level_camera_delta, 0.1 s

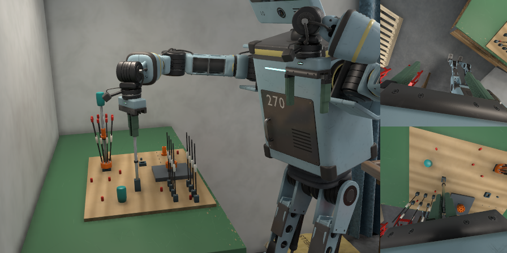R -206 402 1489, 0 100 -1, -59 1 81, 9. L 287 247 1132, 0 100 0, -50 0 86, 110. Base. Camera 625, -1 25 97, 100 4 0

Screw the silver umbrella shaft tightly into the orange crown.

R500478500500500500491 L500500500 B500500500
